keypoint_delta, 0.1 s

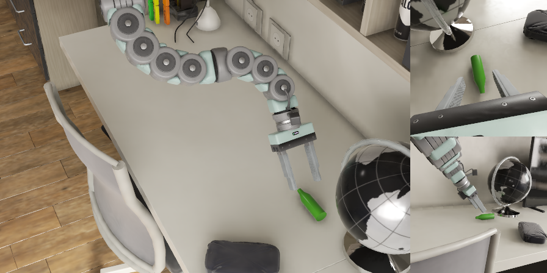R 256 1161 1126, 28 77 -58, -90 0 -44, 62. Base. Camera 1228, 0 67 75, 100 0 0

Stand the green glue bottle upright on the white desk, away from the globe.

R510523482487500494513500506 B500500500
